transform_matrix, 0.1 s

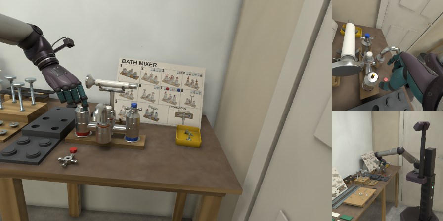R 547 148 152, 24 -11 -96, -30 -95 4, 42, tips 16 8 124, 15 85 126, 7 43 74, -10 40 66, -22 39 60. Base. Camera 35 -284 407, 90 23 -36, 29 -95 12
matrix: 0.923 -0.303 0.239 0.547 -0.283 -0.952 -0.114 0.148 0.262 0.037 -0.964 0.152; gripper: 0.042; thumb: 0.016 0.008 0.124; index: 0.015 0.085 0.126; middle: 0.007 0.043 0.074; ring: -0.010 0.040 0.066; little: -0.022 0.039 0.060
base: 0.000 0.000 0.000

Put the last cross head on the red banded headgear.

matrix: 0.878 -0.425 0.221 0.497 -0.401 -0.904 -0.146 0.131 0.262 0.039 -0.964 0.103; gripper: 0.041; thumb: 0.015 0.008 0.124; index: 0.015 0.086 0.126; ring: -0.010 0.041 0.065; little: -0.021 0.039 0.059
